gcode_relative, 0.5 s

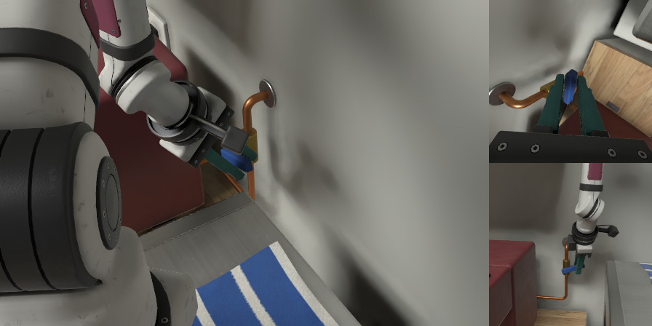R 417 21 1100, 49 -27 -83, -72 42 -56, 19. Camera -193 -179 1660, 72 23 -66, 26 -96 -5

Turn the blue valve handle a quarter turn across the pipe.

G91 G1 X-1.8 Y-1.0 Z-15.7 A5.3 B-2.6 C-11.2 S10.2
